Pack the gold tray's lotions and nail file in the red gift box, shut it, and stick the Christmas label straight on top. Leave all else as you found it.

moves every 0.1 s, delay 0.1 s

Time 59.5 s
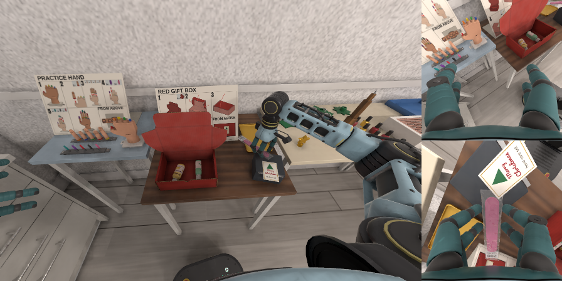C546 R557616347505600493426499433032t519477631i519525631m481524631r481476631e608567297 L389575290532562572586514450112t519566631i519434631m481434631r481566631e394593199 E485546

R454497456497475502500
R445494467499475503500
R437491477500476503500
R431491487500476503500
R428493495501477503500e449505534
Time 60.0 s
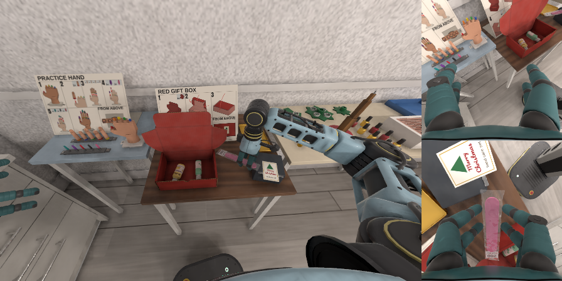C546 R535614334505600494453497412032t519477631i519525631m481524631r481476631e599571303 L389575290532562572586514450112t519566631i519434631m481434631r481566631e394593199 E485546

R427497501501478504500e447498532
R428500505502478503500e442496529
R429505508503478503500e440500523
R431510510503477503500e440503517
R437519512503477504500e446504511
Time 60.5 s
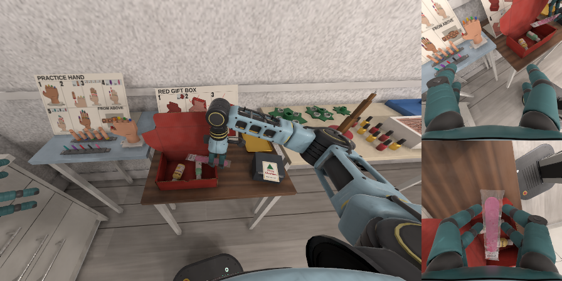C546 R506615336504600496483497401032t519477631i519525631m481524631r481476631e576571315 L389575290532562572586514450112t519566631i519434631m481434631r481566631e394593199 E485546

R447528513503477504500
R464535510503482504500
R480537507503487503500
R493535504
R498529502
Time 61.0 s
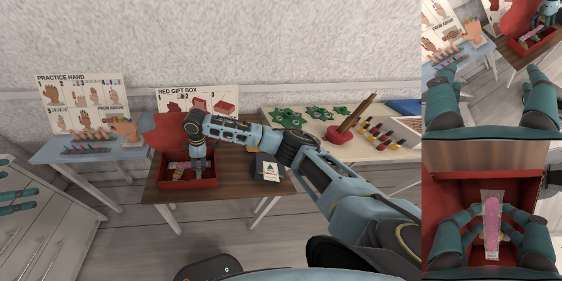C546 R491626340501600499506499400032t519477631i519525631m481524631r481476631e563573316 L389575290532562572586514450112t519566631i519434631m481434631r481566631e394593199 E485546

R501520500
hold
hold
R502500500500500501500
R502500500
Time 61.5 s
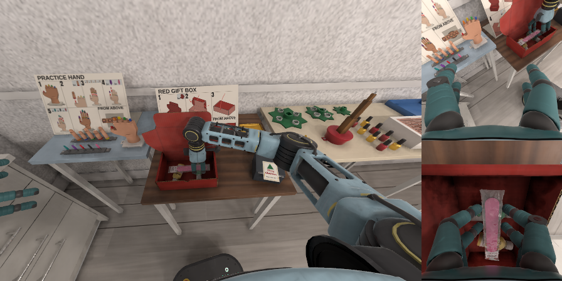C546 R491632340500600500508500400032t519477631i519525631m481524631r481476631e563576315 L389575290532562572586514450112t519566631i519434631m481434631r481566631e394593199 E485546

hold
hold
R501500499
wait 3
R501499499t500502499i500497499m500496499r500503499
R501497499t500501500i500501500m500501500r500501500
R501490499t500498500i500502500m500502500r500498500
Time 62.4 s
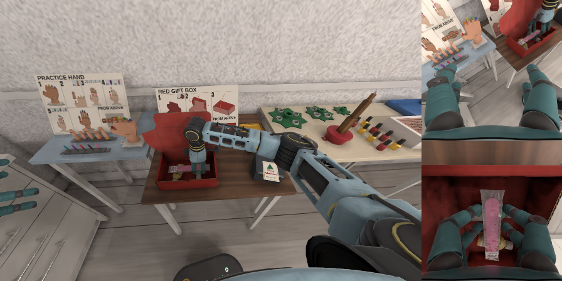C546 R491632340500600500508500400032t519476631i519525631m481525631r481476631e563577315 L389575290532562572586514450112t519566631i519434631m481434631r481566631e394593199 E485546

R502481499500500501500t500496500i500504500m500504500r500496500
R505470497499499504500t500492500i500506500m500506500r500493500
R509462495499498509500i500505500m500505500
R515461492497497515500t500496500i500502500m500503500
R522463491496497519500t500499500
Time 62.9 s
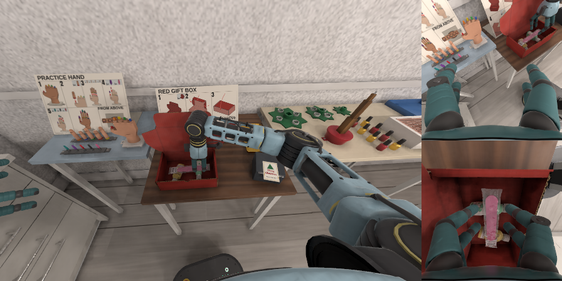C546 R492622339494600500509500400046t519469631i519531631m481531631r481470631e569574315 L389575290532561572586514450112t519566631i519434631m481434631r481566631e394593199 E485546

R528466491496496522500
R531467493496496523500
R534468495495496523500
R536468498495496523500
R538468501495496524500
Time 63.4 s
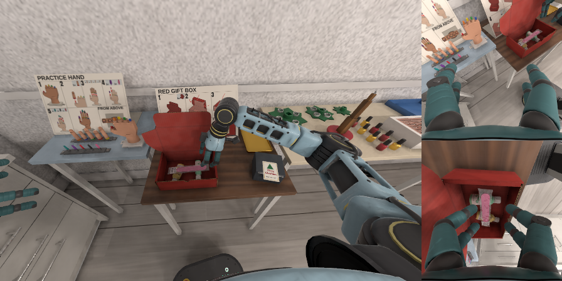C546 R502609337465593493514498401046t519469631i519531631m481531631r481469631e591573308 L389575290532561572586514450112t519566631i519434631m481434631r481566631e394593199 E485546

R539469503496496524500
R540469505496496524500
R540470506496495524500
R540470508496495524500e532487472
R538471509496496524500e526489475
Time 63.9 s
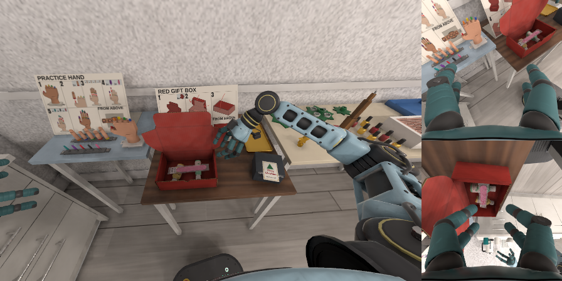C546 R517596338437577485521498402046t519469631i519531631m481531631r481469631e608570295 L389575290532561572586514450112t519566631i519434631m481434631r481566631e394593199 E485546

R534475509496497522500e519492480
R529479508497497518500e513495485
R520486505498498513500
R512491503
hold
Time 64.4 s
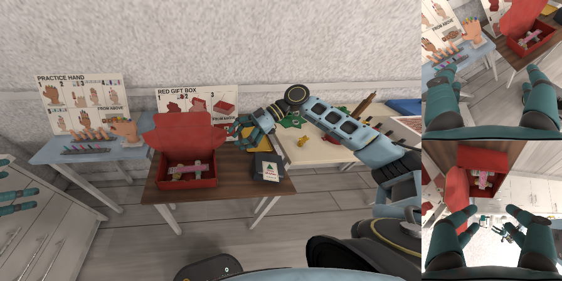C546 R528587341421557480525500403046t519469631i519531631m481531631r481469631e614568289 L388575290532562572586514450112t519566631i519434631m481434631r481566631e394593199 E485546

hold
hold
hold
B500504495
B500515481
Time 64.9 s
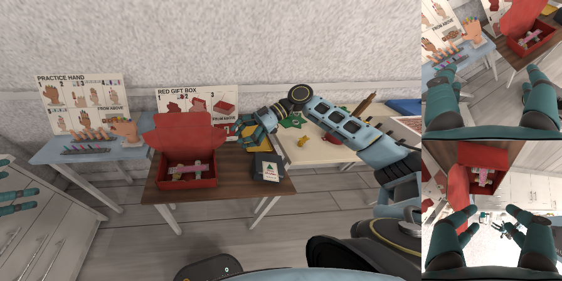C546 R529586341420556479525500403046t519469631i519531631m481531631r481469631e614567289 L388575290532562572586514450112t519566631i519434631m481434631r481566631e394593199 E485546

B500529463
B500539451
B501542448
B501536456
B500522472
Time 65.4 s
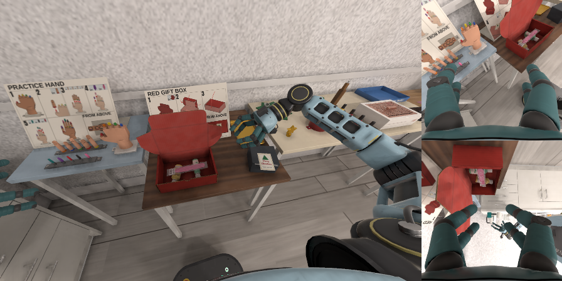C545 R529586341420556479525500403046t519469631i519531631m481531631r481469631e615568293 L388575291532561572586514450112t519566631i519434631m481434631r481566631e397593198 E485546

hold
hold
hold
hold
hold
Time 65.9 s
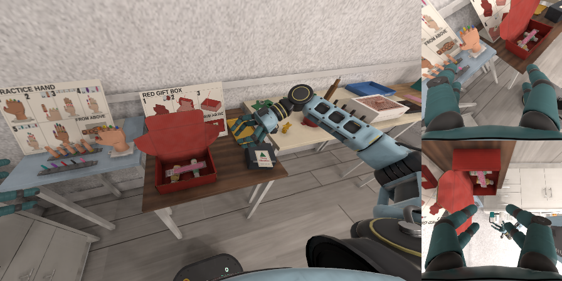C546 R528586341420556479525500403046t519469631i519531631m481531631r481469631e613567289 L388575290532562572586514450112t519566631i519434631m481434631r481566631e393593199 E485546

hold
hold
hold
R498500512500501500500 Lt500495500i500505500m500505500r500495500
R493500526 Lt500488500i500512500m500512500r500488500
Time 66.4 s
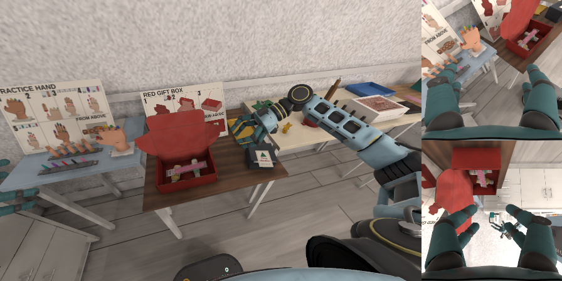C546 R529586341420556479525500403046t519469631i519531631m481531631r481469631e614567289 L388575290532562572586514450112t519566631i519434631m481434631r481566631e394593199 E485546

R488501542501502499500 Lt500488500i500512500m500512500r500488500
R486505552 Lt500489500i500511500m500511500r500489500
R486511557500501500500 Lt500489500i500511500m500511500r500489500
R487516556500500500500 Lt500489500i500511500m500511500r500489500
R489518546500499500500 Lt500489500i500511500m500511500r500489500
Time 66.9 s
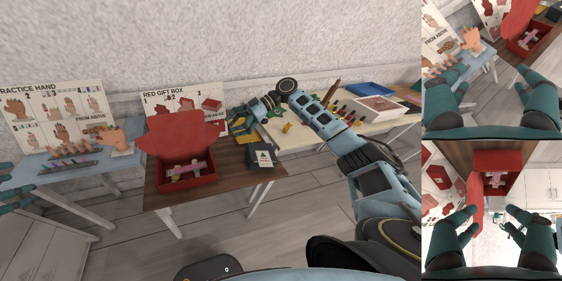C546 R524589362420556479525500403046t519469631i519531631m481531631r481469631e597573304 L389575290532562572586514450077t519546631i519452631m481452631r481548631e394593199 E485546

R490516534 Lt500497500i500505500m500505500r500495500
R493512520 Lt500487499i500520498m500520498r500480498
R497507510 Lt500497500i500505500m500505500r500495500
R499503504 Lt500485498i500521497m500521497r500479497
Lt500504500i500494500m500494500r500506500
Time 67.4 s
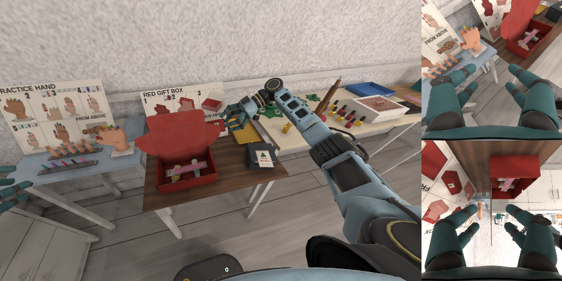C546 R521594371420556479526500403046t519469631i519531631m481531631r481469631e587573310 L389575290532562572586514450050t519534631i519468631m481468631r481532631e394593199 E485546

R501500500500500500500 Li500493500m500493500r500507500
hold
hold
R500499499
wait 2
R500498499 L501499498
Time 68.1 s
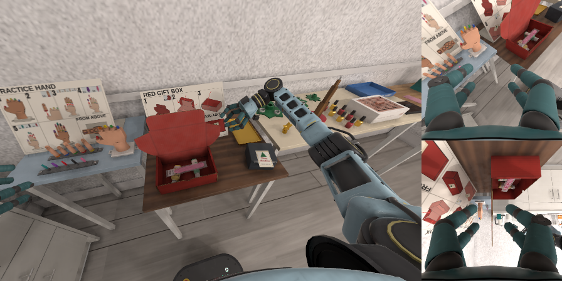C546 R521594371420556479526500403046t519469631i519531631m481531631r481469631e587573310 L389575290532562572586514450061t519539631i519461631m481461631r481539631e394593199 E485546

hold
hold
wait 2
L502499500
L505497503502501498500
L511492510505502494500
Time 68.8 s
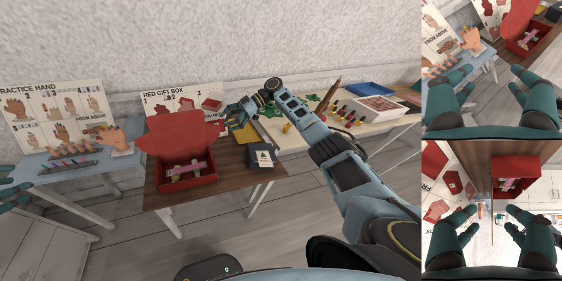C546 R521593371420556479526500403046t519469631i519531631m481531631r481469631e587573310 L389575290532561572586514450061t519539631i519461631m481461631r481539631e394593199 E485546

L519486518509503488500
L528478527513504481500e499504512
L535468533516505474500e499505515
L542458537518506467500e498505519
L546448539520507459500e499507524
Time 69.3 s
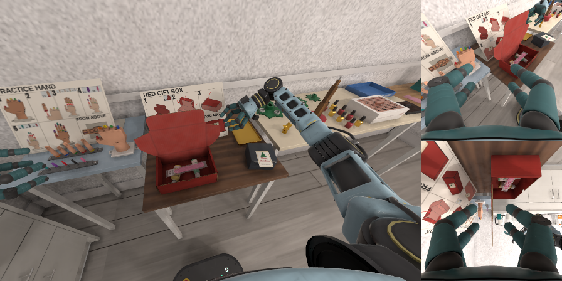C546 R521594371420556479526500403046t519469631i519531631m481531631r481469631e587573310 L400565302550538578584499447061t519539631i519461631m481461631r481539631e393594204 E485546

L547438540519508451500e499508528
L543430539517509442500e500508532
L535426538512509435500e501507536
L525428540506510428500e502506539
L515437545498511423500e502504541
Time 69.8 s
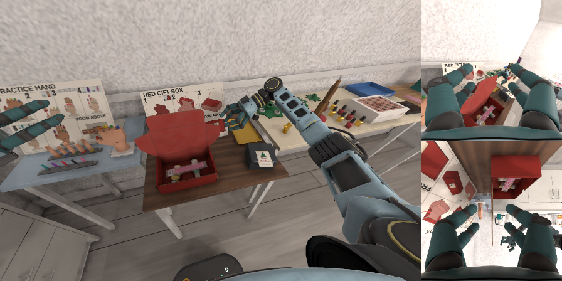C546 R521594371420556479526500403046t519469631i519531631m481531631r481469631e587573310 L416540316564482574563458435061t519539631i519461631m481461631r481539631e392596213 E485546

L506452553489511420500e502501543
L500471561480510420500e501497544
Re501497501 L496490566472508424500e500491543
L496505563466504433500e496483539
L497514553463499448500e492476532
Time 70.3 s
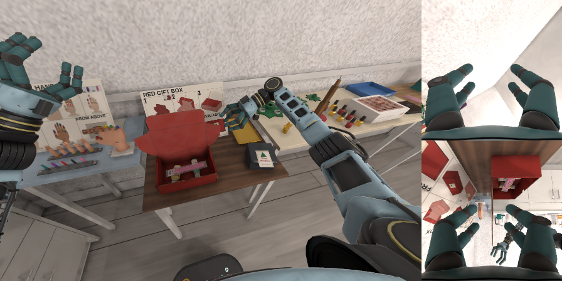C546 R521593371420556479526500403046t519469631i519531631m481531631r481469631e587572310 L417522339529442576481418446061t519539631i519461631m481461631r481539631e392594230 E485546

L500520539460497465500e488471524
L505526527457498480500e485467519
L511536519453501491500e485463517
L515551515448505499500e486460518
L516567511442508503500e488456520
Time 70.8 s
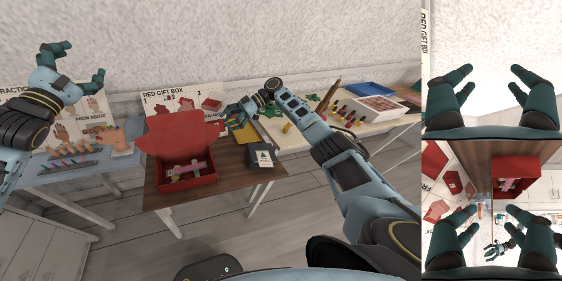C546 R521593371420556479526500403046t519469631i519531631m481531631r481469631e587572310 L418535356509492599446416498062t519539631i519461631m481461631r481539631e387581242 E485546

L514577503438510505500e491453522
L508577490437512505500e494451522
L501567475439512505500e496451519
L495551462444513504500e498453516
L491534454449513503500e500457513
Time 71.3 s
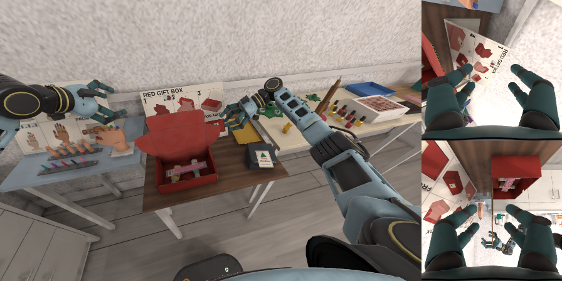C546 R521594371420556479526500403046t519469631i519531631m481531631r481469631e587572310 L421566352520568571456442568062t519539631i519461631m481461631r481539631e384563249 E485546

L489518450455513501500e501461510
Re498499501 L489505451461512499500e502464507
L489496454468511498500e502469504
L490490460474510497500e503474504
L492488467480508497500e503479504
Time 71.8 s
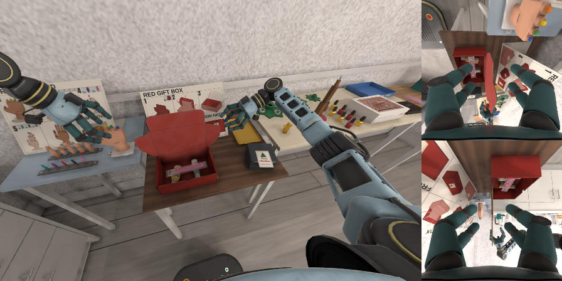C546 R521594371420556479526500403046t519469631i519531631m481531631r481469631e587572310 L417571334528592527468482593062t519539631i519461631m481461631r481539631e384551250 E485546

L494489474485506497500e503484504
L496491483490504498500e502489501
L498495490
hold
hold
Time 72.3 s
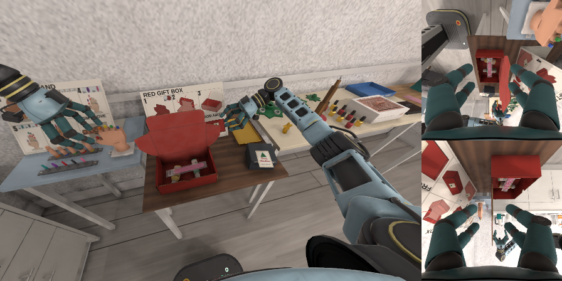C546 R521594371420556479526500403046t519469631i519531631m481531631r481469631e587572310 L415568325533594509474500597062t519539631i519461631m481461631r481539631e384545250 E485546

hold
R495503495501500501500t500504500i500497500m500496500r500503500 L506507507t500496500i500504500m500504500r500496500
R490506492502501501500t500505500i500495500m500495500r500505500 L512516515t500495500i500505500m500505500r500495500
R485508491t500505500m500495500 L520527526501501500500t500495500i500505500m500505500r500495500
R484509492502501500500t500505500i500495500m500495500r500505500 L526535534t500495500i500505500m500505500r500495500
R484510493t500505500i500495500m500495500r500505500 L529539539t500495500i500505500m500505500r500495500
